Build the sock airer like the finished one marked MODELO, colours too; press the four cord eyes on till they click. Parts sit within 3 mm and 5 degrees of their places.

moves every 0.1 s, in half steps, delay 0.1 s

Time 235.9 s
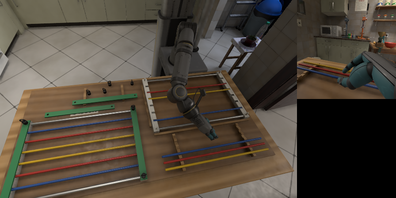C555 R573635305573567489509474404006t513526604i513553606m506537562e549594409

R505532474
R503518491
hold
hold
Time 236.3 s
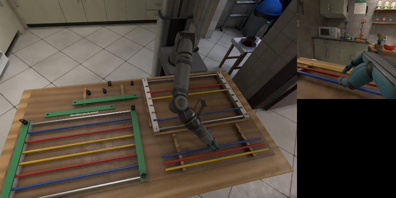C555 R575640298573566485508470405006t513526604i513553606m506537562e549601404

hold
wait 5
R500512500
R500526500499498499500
R500534500
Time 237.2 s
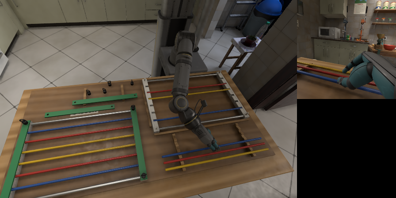C555 R575640298573566485508470405006t513526604i513553606m506537562e549601404

R499530499
R499518499
hold
hold
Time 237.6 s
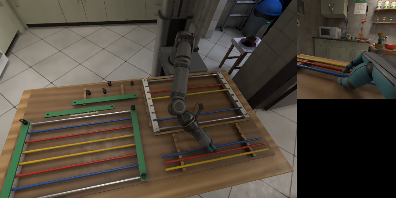C555 R575646298574566485508469405006t513526604i513553606m506537562e548603403

hold
Rt500502500i500496500
Rt500504500i501494500
Ri501494500
Rt500504500i501494499
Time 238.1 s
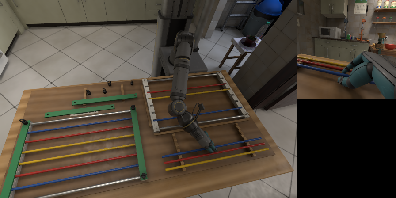C555 R575646298574566485508469405003t513527604i513550606m506537562e548603403

Rt500504500i500498499
Rt500502500
Ri500495499
Rt500501499m500500499
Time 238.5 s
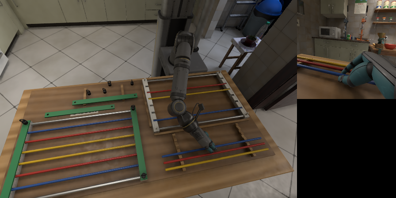C555 R575646298574566485508469405000t513530605i514548606m506537562e548603403

Rm500500498
Rt500502499
hold
hold
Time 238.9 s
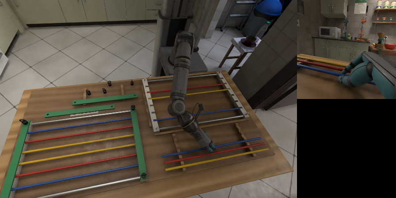C555 R575646298574566485508469405000t513530604i513547606m506537560e548603403

Ri501497499m500499500
hold
hold
Ri500497499m500499500
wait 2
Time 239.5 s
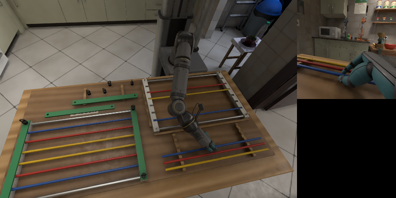C555 R575646298574566485508469405000t513530604i514548606m506536560e548603403

hold
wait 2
R500482500
R500462503
R499434513501500501500
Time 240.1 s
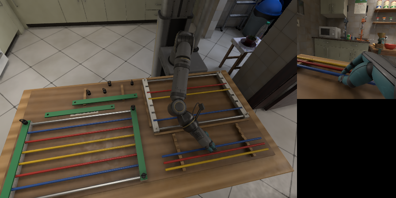C555 R575644298574566485508469405000t513530604i513547606m506535560e548603403

R495420528506500503500
R487428557509500503500
R482450585511500503500
R477474608513500501500
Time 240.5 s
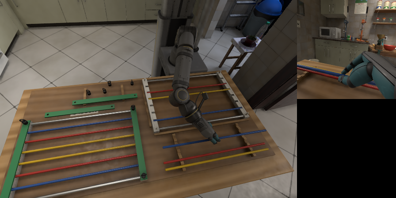C555 R573633304573567487508472404000t513530604i513547606m506535560e550595408

R478488619514500502500
R476496621514500502500m500499500
R476500621514498502500
R476500621514498502500
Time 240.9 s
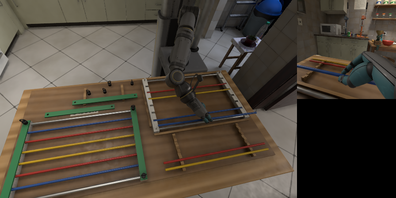C555 R570630324572569491508480402000t513530604i513547606m506535560e550581422

R476500621514498502500m500499500
R476500621514498502500
R476500621514498502500
R476500621514498502500
